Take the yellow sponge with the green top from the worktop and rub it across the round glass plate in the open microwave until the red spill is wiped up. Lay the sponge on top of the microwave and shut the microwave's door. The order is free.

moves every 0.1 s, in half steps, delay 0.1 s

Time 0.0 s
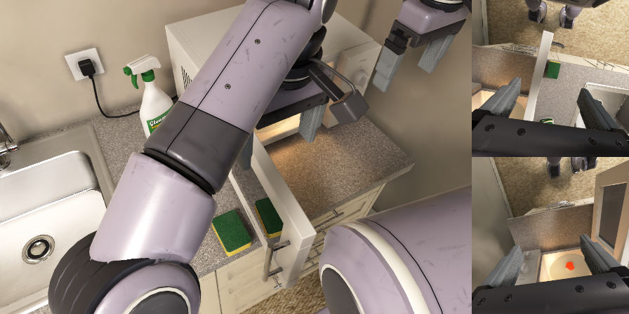C552 R570592366500600499411499454094e626564331 L512591327500600501412501453094e479563268

hold
L491512502498500499500
L477528502493498496500e465518513
L457550505488498492500e445530518
L442570507484498491500
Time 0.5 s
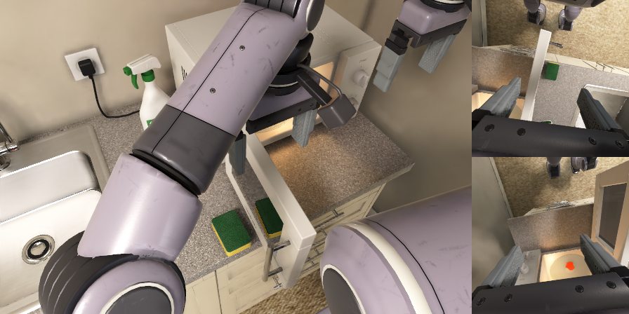C552 R571592366500600499411499454094e626564331 L509595327502600497412501452094e476564269

L436584507482496491500
L435586509482496491500
L440588515480496490500e452546522
L447592519480496488496e464546527
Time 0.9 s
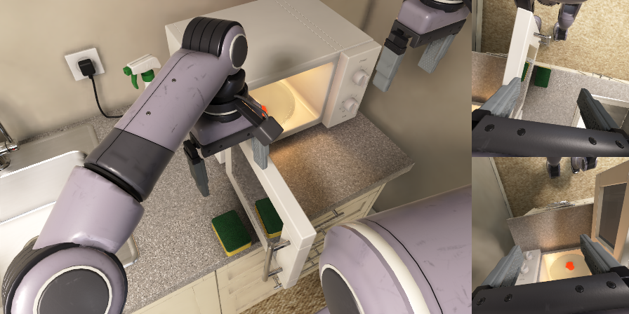C552 R570592366500600499411499454094e626564331 L495613329510598484413501450094e462573273

L458596526482496489500e474550536
L467596530482496491493e484556545
L477598537482496491500e494560552
L486600542484496489490e503564557
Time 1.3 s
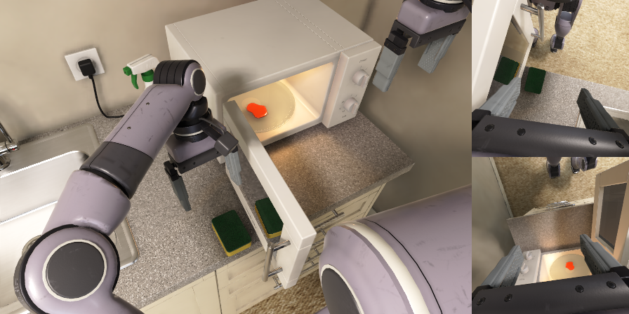C552 R570592366500600499411499454094e626564331 L487634335519594471415500447092e456584281

L492600544484496489500e513568559
L496598545484496489500
L496596545486496492500
L496596545486496492496
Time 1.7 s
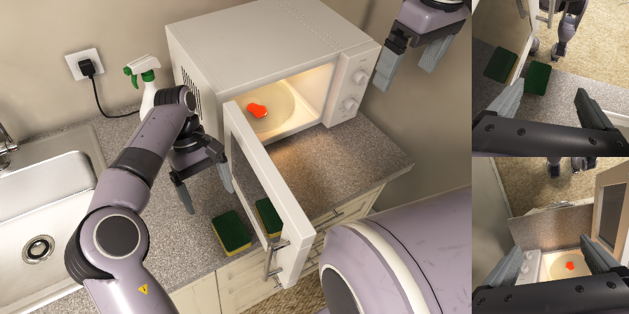C552 R570592366500600499411500454094e626564331 L485655344527587460417501444084e458599294

L497582541488498492500
L498564531491498494500
L499538518495498496500
L498514506
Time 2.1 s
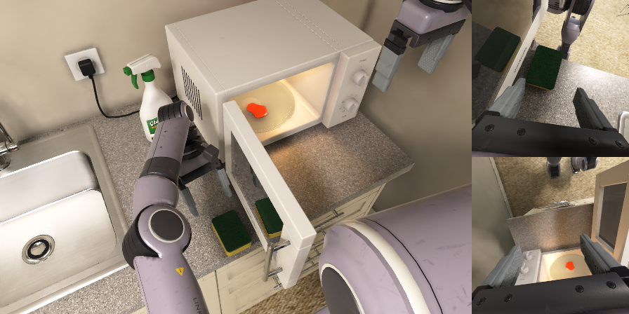C552 R570592367500600499411499454094e626564331 L484671352533582453418500443080e468619305

L499502502
hold
hold
L502502501
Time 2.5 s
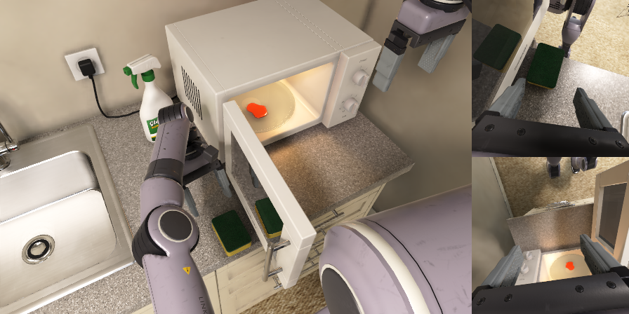C552 R570592366500600499411499454094e626564331 L484672352533582453418500443080e471622307

L511514499
L519530499
L522538496
L523540492
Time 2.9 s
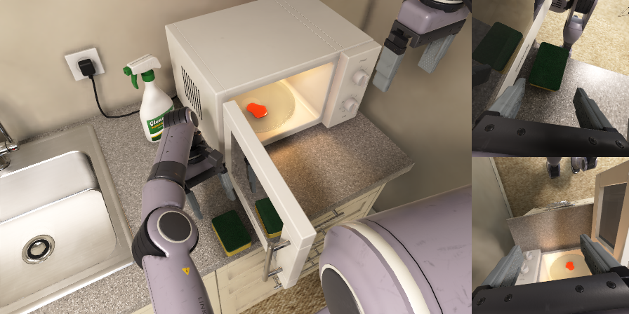C552 R570592366500600499411499454094e626564331 L486676352533582453418500443080e471623307

L518538486
L515532483
L513530483
L511526484
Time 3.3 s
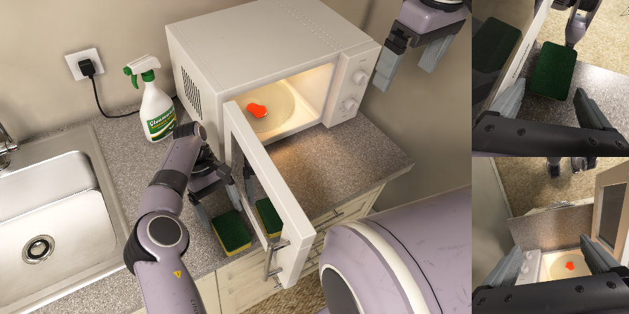C552 R570592366500600499411499454094e626564331 L490684349533582453418500443080e467624305

L506516491
hold
hold
L500500500500500500468
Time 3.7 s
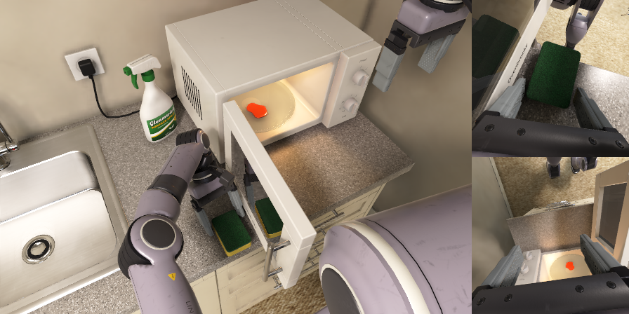C552 R570592366500600499411499454094e626564331 L492687348533582453418500442080e465625304

hold
hold
hold
hold
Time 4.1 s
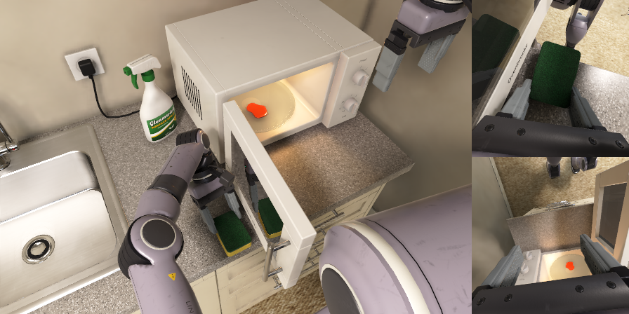C552 R570592366500600499411499454094e626564331 L492687348533582453418500442050e465625304

hold
hold
hold
R492502498500502506500 L493478496
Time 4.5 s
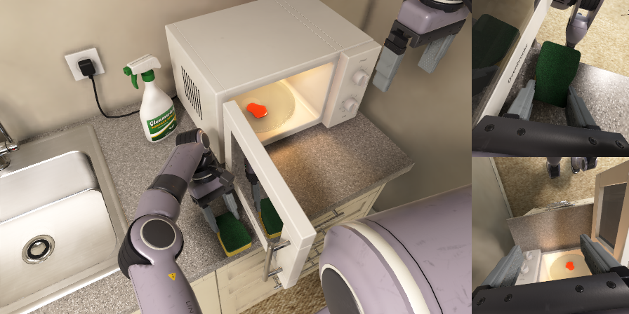C552 R570592366500600499411499454094e626564331 L492687348533582453418500442049e465625304

R485504494499506512500e514510510 L485454494
R474506489496512522500e525520521 L477424494502498501500
R464510486494518531500e535530530 L474404491501494502500
R453514481487524540500e543542539 L477394492501488504500
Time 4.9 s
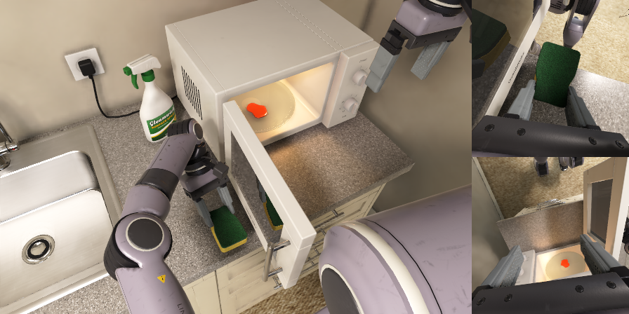C552 R566593365488599498409488460094e629566333 L488675347533582454419500442049e462619302

R444514476481530547500e546552544 L483392493503484505500
R440512475472534548500e544558543 L487392494504480507500
R441510474466538547500e543552531 L489390495504478507500
R441510474460540547500e543544518 L489388495504478507500
